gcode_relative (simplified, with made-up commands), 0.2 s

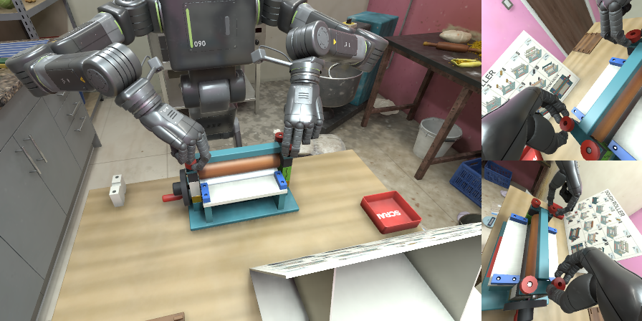R 515 -125 1060, 0 0 -100, 47 88 0, 15, tips 28 34 123, 24 65 125, 5 62 123, -9 40 58, -21 40 53. L 519 100 1061, 0 0 -100, -93 37 0, 16, tips 7 -33 123, 25 -65 125, 6 -62 124, -10 -40 61, -21 -40 55. Base. Camera 965 -115 1429, -75 17 -64, 23 97 -1

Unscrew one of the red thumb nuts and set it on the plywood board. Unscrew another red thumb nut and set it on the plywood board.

T1 G91 G1 X-0.9 Y0.4 Z0.6 A0.2 B0.1 C-10.5 S3.8
T1 M100 (thumb) -7.8 2.7 -0.3
T1 M100 (index) -1.1 -4.0 -1.1
T1 M100 (middle) 0.8 -1.6 0.3
T1 M100 (ring) 0.1 0.2 6.7
T1 M100 (little) -0.5 -0.8 6.2
T2 G91 G1 X-0.4 Y0.1 Z-0.1 A-0.3 B-0.3 C-10.6 S3.1
T2 M100 (thumb) 5.8 -5.2 0.5
T2 M100 (index) -0.7 1.6 1.0
T2 M100 (middle) -0.2 2.1 -0.5
T2 M100 (ring) 0.1 0.1 4.6
T2 M100 (little) -0.4 1.0 3.6
